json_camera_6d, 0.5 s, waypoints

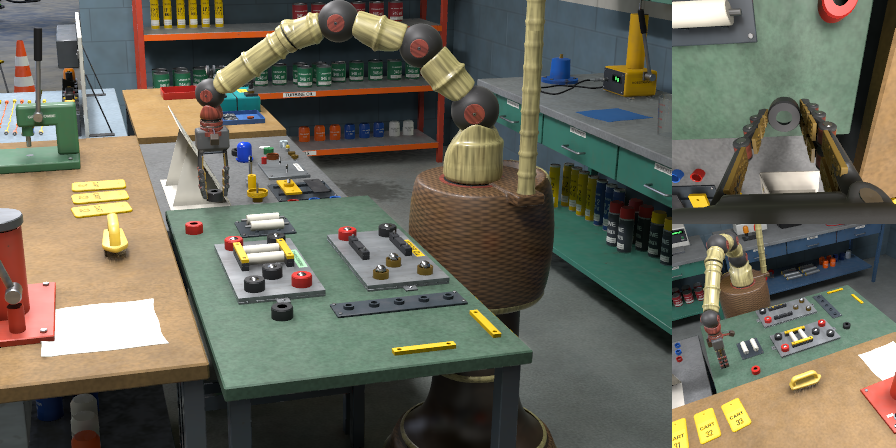R -348 -98 2791, 1 95 31, -97 8 -24, 46. Base. Camera 832, 0 -95 -31
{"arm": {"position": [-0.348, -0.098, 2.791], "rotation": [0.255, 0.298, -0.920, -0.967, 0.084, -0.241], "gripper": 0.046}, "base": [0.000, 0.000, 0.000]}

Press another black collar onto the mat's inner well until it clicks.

{"arm": {"position": [-0.213, -0.083, 2.661], "rotation": [0.255, 0.297, -0.920, -0.967, 0.088, -0.240], "gripper": 0.038}, "base": [0.000, 0.000, 0.000]}
